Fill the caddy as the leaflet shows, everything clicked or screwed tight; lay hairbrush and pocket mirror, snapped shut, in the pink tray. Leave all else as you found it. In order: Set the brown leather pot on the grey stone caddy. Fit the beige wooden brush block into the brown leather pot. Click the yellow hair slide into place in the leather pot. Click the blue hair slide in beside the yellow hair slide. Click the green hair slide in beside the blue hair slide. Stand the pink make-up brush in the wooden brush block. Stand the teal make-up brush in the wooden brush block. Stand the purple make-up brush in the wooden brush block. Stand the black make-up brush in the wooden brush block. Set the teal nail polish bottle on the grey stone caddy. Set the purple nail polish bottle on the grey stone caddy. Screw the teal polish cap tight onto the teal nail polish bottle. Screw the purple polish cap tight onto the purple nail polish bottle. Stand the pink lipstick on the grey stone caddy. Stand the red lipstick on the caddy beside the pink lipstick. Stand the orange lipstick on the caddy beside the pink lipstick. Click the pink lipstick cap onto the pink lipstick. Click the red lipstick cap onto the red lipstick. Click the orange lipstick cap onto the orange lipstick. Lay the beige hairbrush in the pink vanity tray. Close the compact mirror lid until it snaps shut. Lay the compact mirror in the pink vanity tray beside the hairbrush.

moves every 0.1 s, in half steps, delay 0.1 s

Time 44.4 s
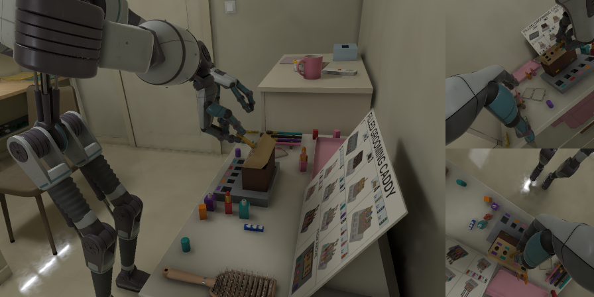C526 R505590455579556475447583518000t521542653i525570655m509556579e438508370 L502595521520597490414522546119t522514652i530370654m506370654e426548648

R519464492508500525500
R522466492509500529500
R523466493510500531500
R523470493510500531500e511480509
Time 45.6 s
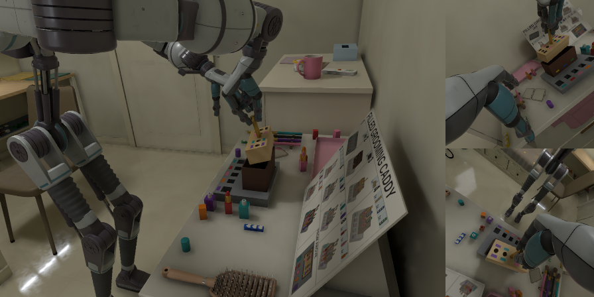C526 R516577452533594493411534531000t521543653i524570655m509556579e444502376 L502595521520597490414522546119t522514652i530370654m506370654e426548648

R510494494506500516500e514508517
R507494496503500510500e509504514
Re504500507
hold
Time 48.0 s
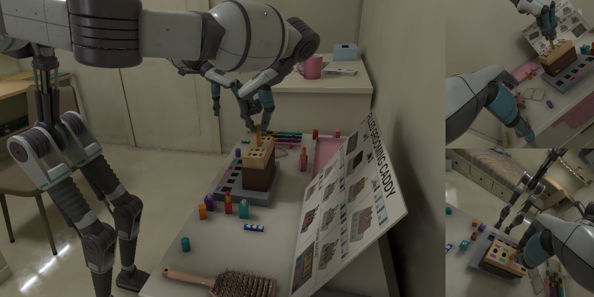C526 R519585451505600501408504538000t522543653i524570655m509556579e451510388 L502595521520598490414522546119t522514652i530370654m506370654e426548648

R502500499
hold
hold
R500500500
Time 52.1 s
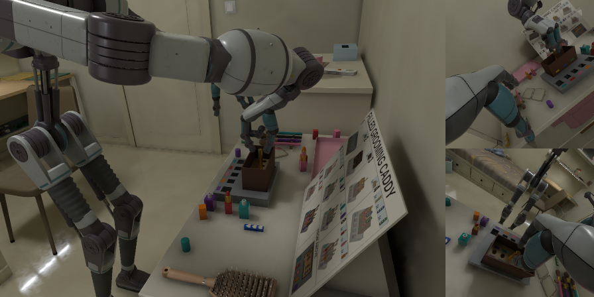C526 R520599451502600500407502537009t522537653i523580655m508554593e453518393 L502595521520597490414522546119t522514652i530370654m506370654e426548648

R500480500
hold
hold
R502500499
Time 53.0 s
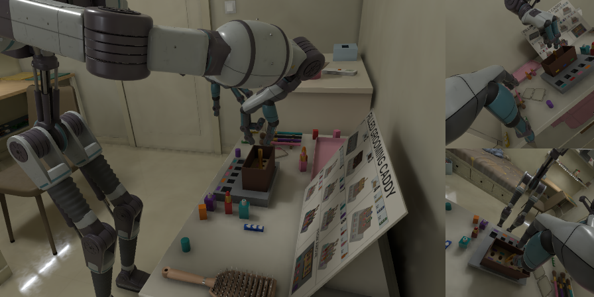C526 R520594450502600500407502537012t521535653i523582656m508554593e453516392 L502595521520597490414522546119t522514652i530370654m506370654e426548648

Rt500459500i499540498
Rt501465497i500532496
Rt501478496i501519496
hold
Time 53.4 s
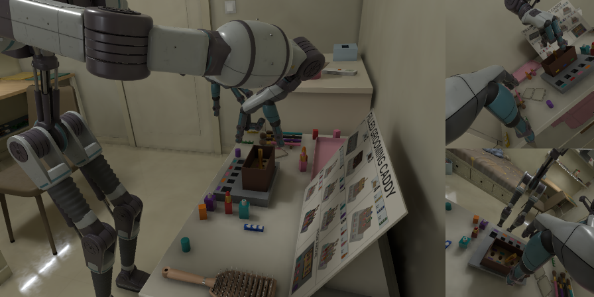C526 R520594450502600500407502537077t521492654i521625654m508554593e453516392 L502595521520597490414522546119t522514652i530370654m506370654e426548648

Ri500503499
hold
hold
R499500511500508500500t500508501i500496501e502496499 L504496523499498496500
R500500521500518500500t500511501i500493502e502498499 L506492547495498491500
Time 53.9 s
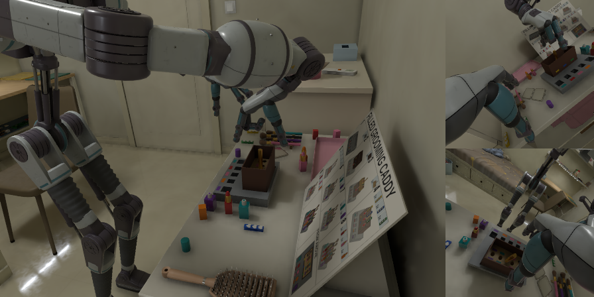C526 R520594450502600500407502537085t522486652i522629653m508554593e453516392 L502595521520597490414522546119t522514652i530370654m506370654e426548648

R500498531500524500500t500512501i500491501 L506488563492498488500
R502496533501526502500t499511500i499490500 L506488566493498485500e474396553
R500500528501524502500t499511500i499490500 L505490559494498487500e485398544
R500502518500516500500t500511500i500490500 L505492540495498491500
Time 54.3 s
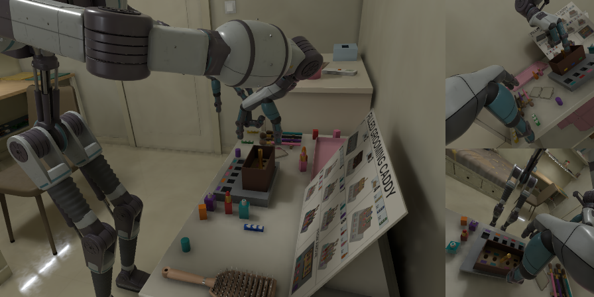C526 R520594456501600499414501551064t522501653i521618655m508554593e453516392 L503593533528595486416531544119t522514652i530370654m506370654e421532657

R499504511502510499500t500509497i500490500 L505496525
R502498509502508499500t501510490i500490495 L506496519499500496500
R501498507500508500500t502511483i501490489 L503498519499500496500
R499500511500506500500t502508484i502491485 L500498521499498496500
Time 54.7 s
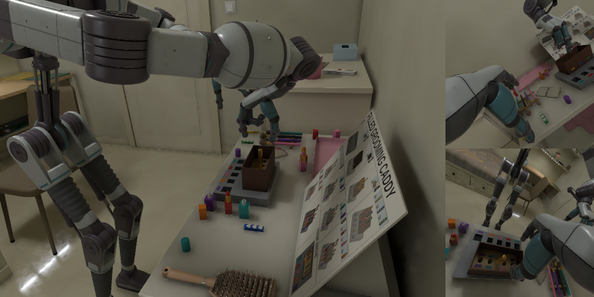C526 R520594459501600499420501559040t522517647i521601651m508554593e452517391 L505592540533593484417536542119t522514652i530370654m506370654e420518662

R499500511500506500500t501506490i503492486 L502496521499498496500
R501500510503506500500t500506496i502492492 L504496520499500496500
R501500507501508502500t500509499i501491497 L503498519499500496500
R501500507500508500500t500509500i501490500 L503498519499498496500e500468506
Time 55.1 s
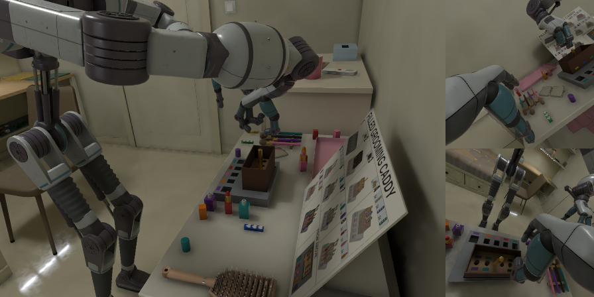C526 R520594461501600500422501563026t524526633i525591636m508554593e452518391 L505591544535592483418539541119t522514652i530370654m506370654e420512663

R499502508500508500500i501489500 L501498520497498497500e494476505
R499500511500508500500t501504500i501495500 L502496521497500497500e475496508
R499502514500510500500t501506500i501495500 L502496530498500494500e449518511
R503496516500512497500t500504500i500499500 L506490535496498493500e431532514
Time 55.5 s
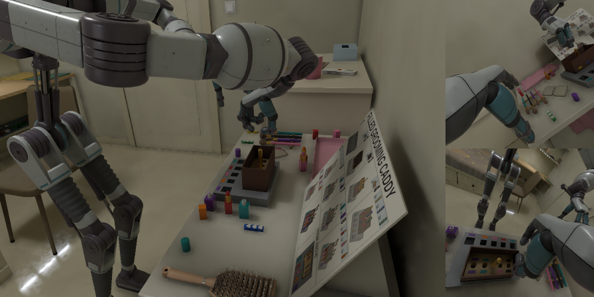C526 R520594463500600500426501567011t524535634i526579636m508554593e452519391 L506591547538591482419542540119t522514652i530370654m506370654e418508665

R500500516502514499500t500497499i501496499m500500499 L503494537496498493500e428536511
R499502514500514500500t500497500i500498500 L504494533496498493500
R502500514500512500500t500501500i500498500 L504494533496498493500
R501500523500518500500t500504500 L507492549494498490500
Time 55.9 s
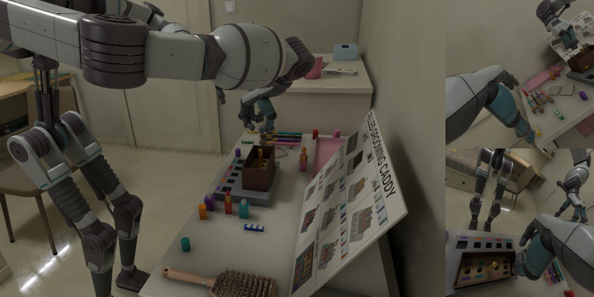C526 R520594466501600499433501574009t524536633i527576635m508554593e451519390 L507589555543588480421547539119t522514652i530370654m506370654e404514667

R500500537500530500500t500505500m500500501e495500491 L510488573493498485500
R499498545500538500500t500503499i501496499m500500499e492500488 L509486584493496482500
R499498548502540499500t500501500i500499500m500501500e492502488 L506486581493496482500
R500500547502538499500t500501499i500499499e492504488 L508490572491496484500
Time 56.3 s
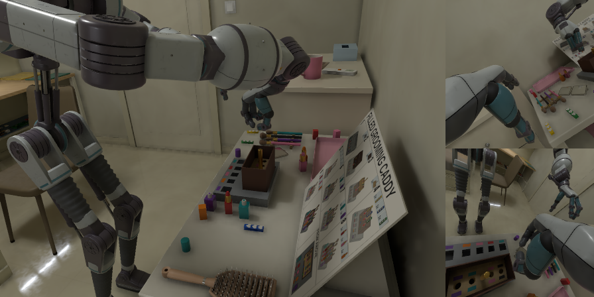C526 R520594473501600498448502585003t525540633i527575635m508554592e450519389 L509586567551583478425556535119t522514652i530370654m506370654e384523667

R503502547503538500500t499501500i499502500e492502488 L510492562491498486500
R502502548503540500500 L510492552494498490500
R502500548502540499500t500500501 L506492542495498491500
R502498548502540499500 L503494529498498494500
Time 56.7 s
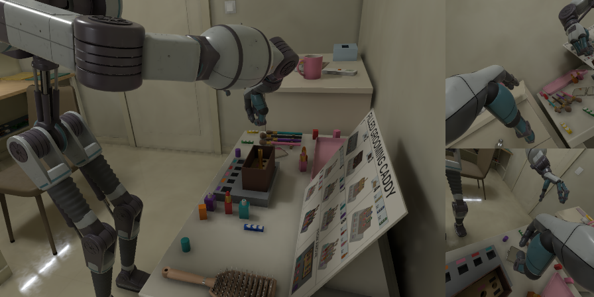C526 R520594483500600498473501596003t524541633i527575635m508555592e449519388 L511584580559577474430564531119t522514652i530370654m506370654e367533662

R502500548502538499500 L500498516499498496500
R500502547502538499500e500486497 L501500504
R500506547502540499500e504482499
R502506548503540497500e507480502
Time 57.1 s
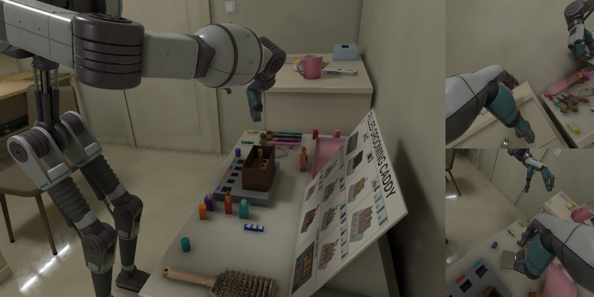C526 R521594493499600498501502600003t524541634i527575635m508555593e450518387 L511583585562574474432567529119t522514652i530370654m506370654e363538660

R500512550502540499500 L500500500
R502508548500538497500
R502512548500538497500
R500516550502540499500
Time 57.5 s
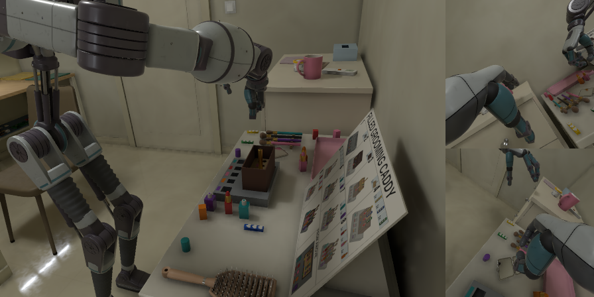C526 R521596502499600499529502596003t524541634i527575635m508555593e452513389 L512583584562574474432567529119t522514652i530370654m506370654e363538660

R500518550502540499500
R500522547500538497500
R500524547500538497500
R500526550500540497500
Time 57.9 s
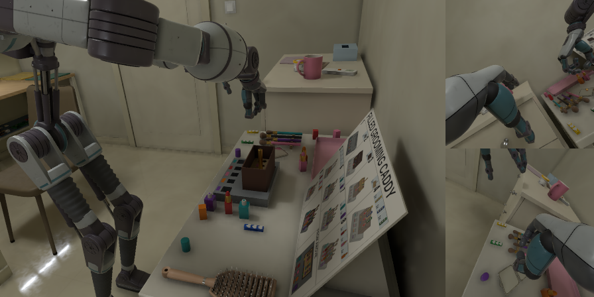C526 R521599512499600499554501584003t524541634i527575635m508555593e456511395 L512583584562574474432567529119t522514652i530370654m506370654e363537660

R502526548500540497500
R502528548499540498500e509548545
R502528548499540498500e507550549
R501528551500540497500e507552554
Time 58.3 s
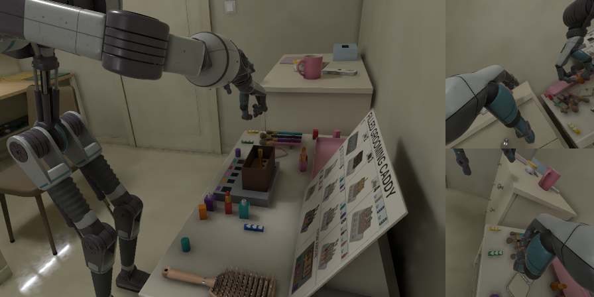C526 R521605522499600500576501566003t524541634i527575635m508555593e458520403 L512583584562574474432567529119t522514652i530370654m506370654e363537660

R500528550500540497500
R500530547499540498500
R502528548497540497500
R500528550497538497500
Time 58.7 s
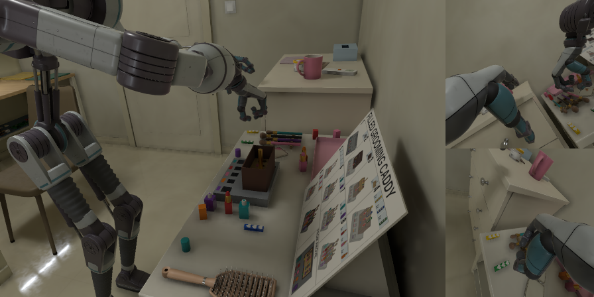C526 R522610532499600501591501542003t524541634i527575635m508555593e459530414 L512583584562574474432567529119t522514652i530370654m506370654e363537660

R500528550497538497500
R500528550499538498500e489564580
R502526548499538498500e478578582
R501526544499536498500e472580581
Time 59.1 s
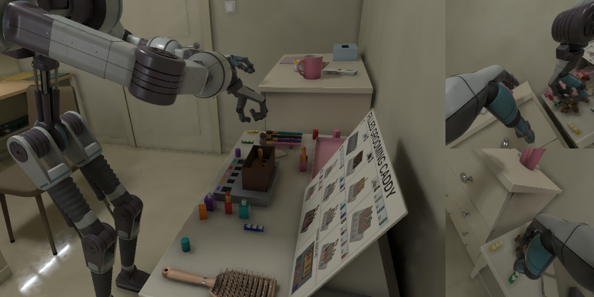C526 R522616542499600501599501516003t524541634i527575635m508555593e458541429 L512583584562574474432567529119t522514652i530370654m506370654e363537660

R500524540497534497500e477560578
R500522534497530497500
R500518531497526497500
R501516526499522498500
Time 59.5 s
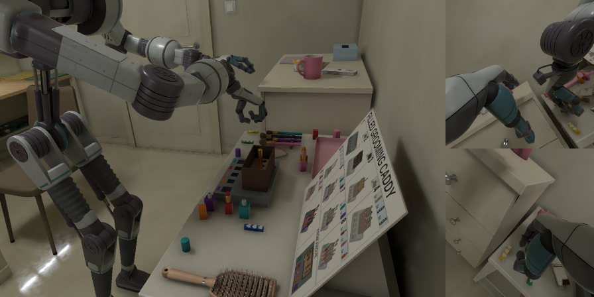C526 R522620550499600501600501492003t524541634i527575635m508555593e454553444 L512583584562574474432567529119t522514652i530370654m506370654e363537660

R498514520499516498500
R500508513499512498500
R501504507
R500502503500502500500
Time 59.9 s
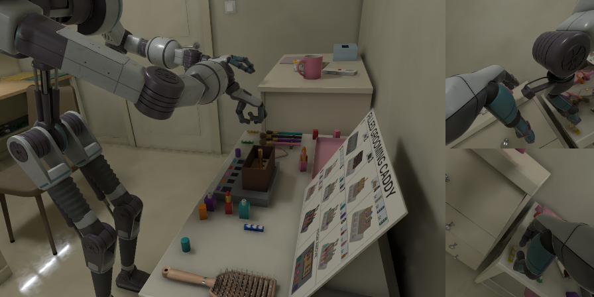C526 R522623555500600500598500479003t524541634i527575635m508555593e452556453 L512583584562574474432567529119t522514652i530370654m506370654e363537660

hold
hold
R500502500
R500512500500502500500
R500526500e486522512
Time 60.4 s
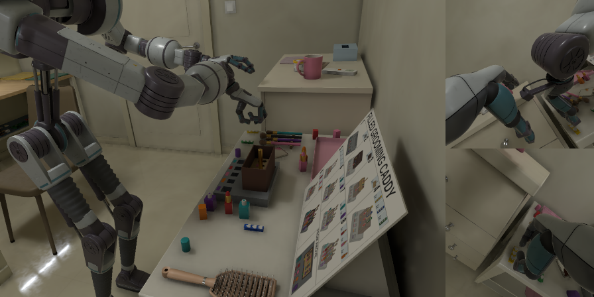C526 R522623555500600500598500478003t524541634i527575635m508555593e452556454 L512583584562574474432567529119t522514652i530370654m506370654e363537660

R498532501500502500500e476536515
R498532501500502500500e479532512
R500526500
R502520499
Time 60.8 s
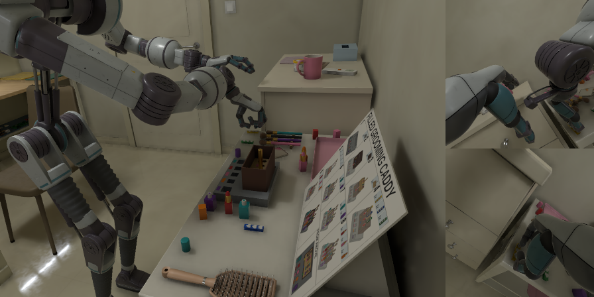C526 R522630555500600500597501477003t524541634i527575635m508555593e448562456 L512583584562574474432567529119t522514652i530370654m506370654e363537660

R500514500
R499510498
R494508490i500500501
R488508479
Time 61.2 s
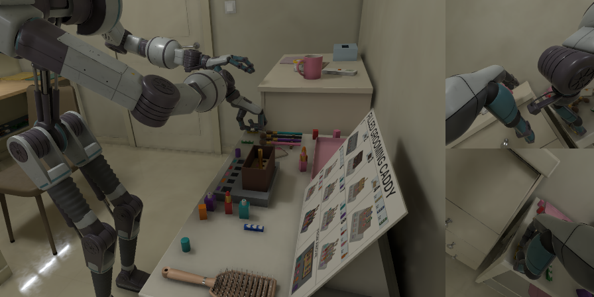C526 R522632555500600500597500477003t524541633i527575635m508555593e448562457 L512583584562574474432567529119t522514652i530370654m506370654e363537660

R485508473
R488508473
R493508482
Rt499499500i499502502
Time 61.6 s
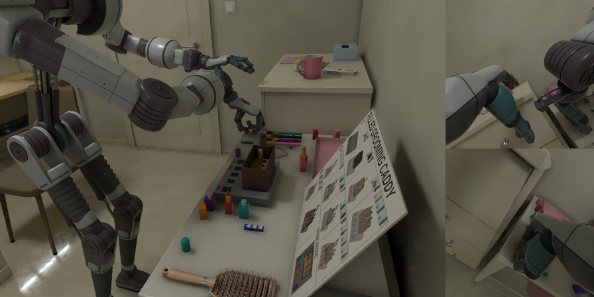C526 R520632551500600501597500477002t525542633i527574634m508555592e447564452 L511583584562574474432567529119t522514652i530370654m506370654e363538660

hold
hold
R483490504498492501500t500495500i499507502
R464472510498482501500t500493500i498511502e506490474
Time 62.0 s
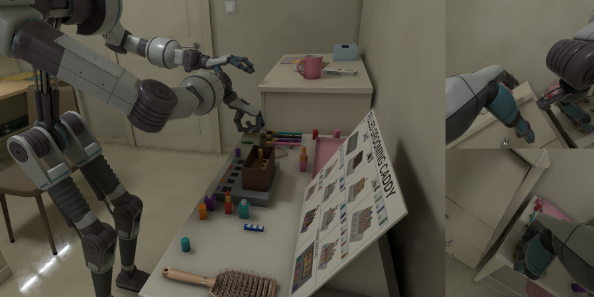C526 R520632551500600500597500477002t524541633i527574634m508555592e447564451 L512583584562574474432567529119t522514652i530370654m506370654e363538660

R446448517500472500500e512482461
R436434520500468500500i500502499e515476459
R424426525500464503500i500498499e515474461
R423424526500462503500e511478467
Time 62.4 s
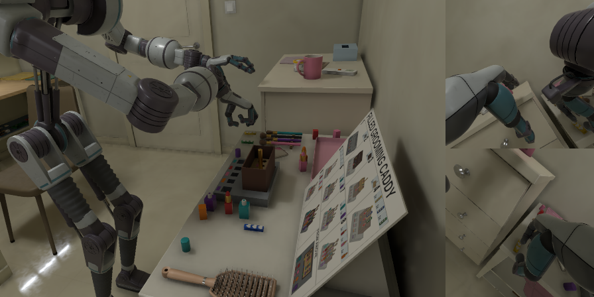C526 R508621554501600500600499497014t524535633i525584636m508555593e449560442 L512583584562574474432567529119t522514652i530370654m506370654e363538660

R425426526500460503500e496502474
R433432523500460503500i500499500e495506478
R443440519500460503500
R455448515498460501500
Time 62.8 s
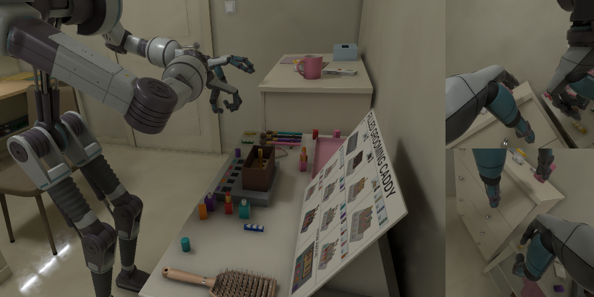C526 R495608559501600500598499521014t524534633i526582635m508555592e449560438 L512583584562574474432567529119t522514652i530370654m506370654e363538660

R469462510500460503500
R484474506501460502500
R501484502501460502500e514468467
R513498497501460502500e514466467
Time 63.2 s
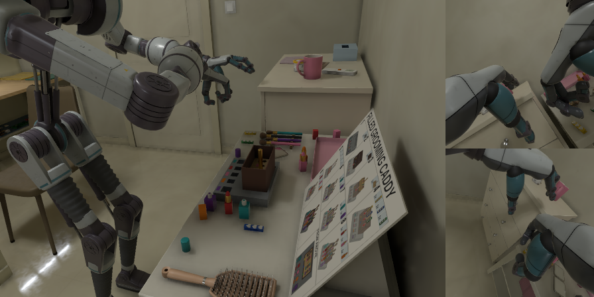C526 R488599561501600500588499548013t524534633i526582636m508555592e451555433 L512583584562574474432567529119t522514652i530370654m506370654e363538660

R528508492501460502500
R539522488503460503500
R555534482501460504500
R569544476501462502500
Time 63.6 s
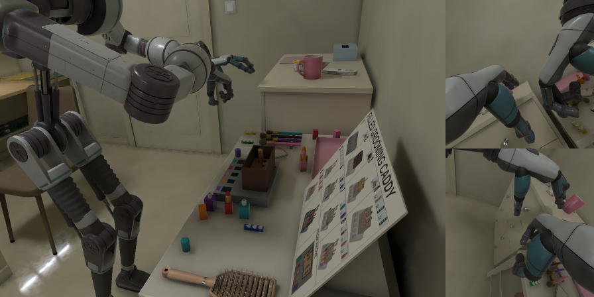C526 R492601560501600499571500571013t524534633i526582636m508555592e454549427 L512583584562574474432567529119t522514652i530370654m506370654e363538660

R579550475503462500500
R583554474503464500500
R579552475501466502500e513480512
R573546478501470502500e510490521
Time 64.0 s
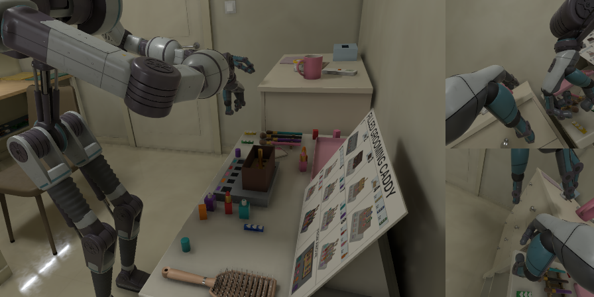C526 R507611555500600499549501587013t524534633i526582636m508555592e456544426 L512583584562574474432567529119t522514652i530370654m506370654e363537660

R563540481502474499500e494522526
R554538483502476499500e486536530
R541532486500480500500
R533522490500486500500
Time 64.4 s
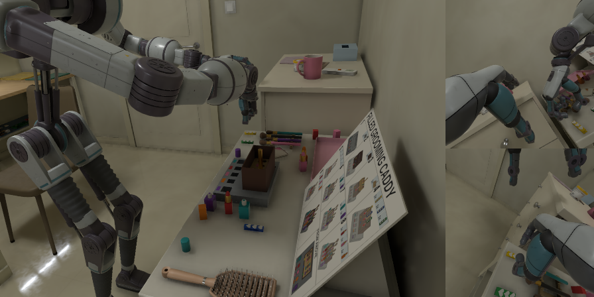C526 R520620551500600500530500595013t524534633i526582636m508555592e456547431 L512583584562574474432567529119t522514652i530370654m506370654e363537660

R520514493500492500500
hold
R502502499
hold
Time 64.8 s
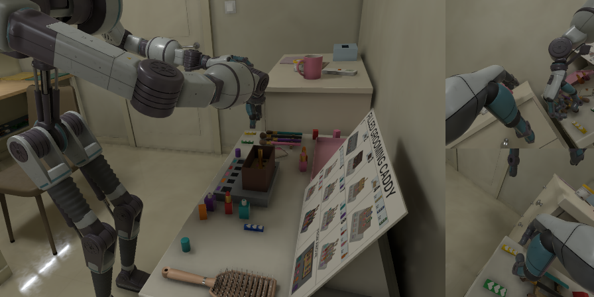C526 R524623550499600500523500597013t524534633i526582636m508555592e456548435 L512583584562574474432567529119t522514652i530370654m506370654e363537660

hold
hold
R501518504502496499500
R502534509
R501544510500496500500
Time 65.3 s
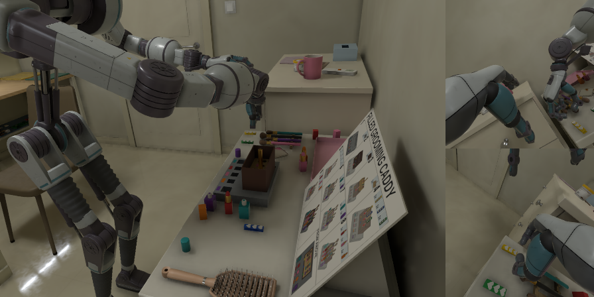C526 R525624550500600500523500597013t524534633i526582636m508555592e455549436 L512583584562574474432567529119t522514652i530370654m506370654e363537660

R502538506499496498500
R501534504
R500526500
R502512499
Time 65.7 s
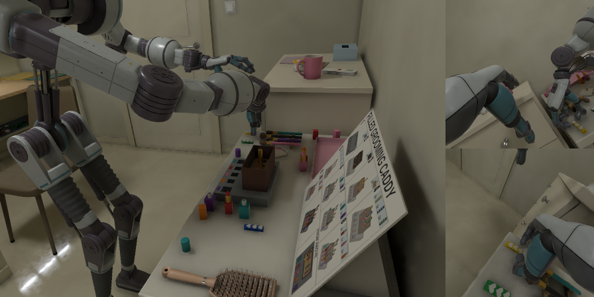C526 R525633552500600500520500598013t524534633i526582636m508555592e454553440 L512583585562574474432567529119t522514652i530370654m506370654e363537660

hold
hold
hold
R499504498t500503500i500497500
Rt500504500i500495500
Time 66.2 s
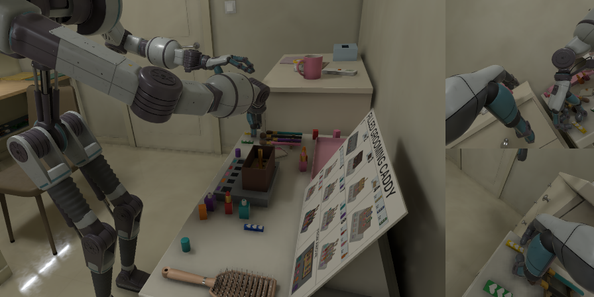C526 R525634552500600500520500598013t524534633i526581635m508555592e453554441 L512583584562574474432567529119t522514652i530370654m506370654e363537660

Rt500504500
Ri500496500
Rt500502500i500496501
Rt500502500i500496501
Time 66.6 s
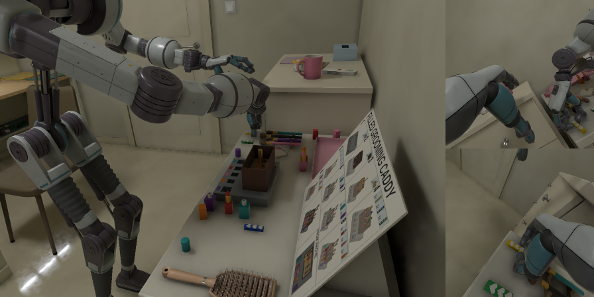C526 R525634552500600500520500598006t524539633i527576635m508555592e453554441 L512583584562574474432567529119t522514652i530370654m506370654e363537660

Rt500503500i500496501
Rt500504500i500496500
Rt500501500i500498500
hold
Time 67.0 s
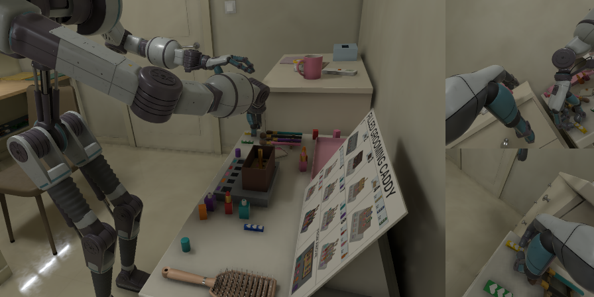C526 R525634552500600500520500598002t524541634i527572635m508555592e453554441 L512583584562574474432567529119t522514652i530370654m506370654e363537660

Rt501503498i501497498m500500497
Rt501505498i501496498m501500496
Rm501500496
Rt501505498i501495498m500500496
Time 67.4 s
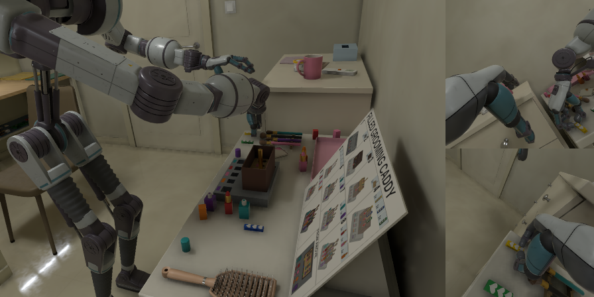C526 R525634552500600500520500598001t524542633i527572634m509555589e453554441 L512583584562574474432567529119t522514652i530370654m506370654e363537660

Rm500500496
Rm500500496
Rm500500496
R500494500
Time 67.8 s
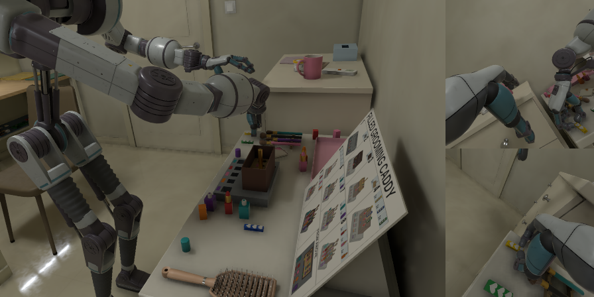C526 R525634552500600500520500598001t524542632i528572635m509555584e453554441 L512583584562574474432567529119t522514652i530370654m506370654e363537660

R500476500m500500496
R499452493499500496500e513472468
R497434481499502490500e514460446
R493430461496502483500e509458424
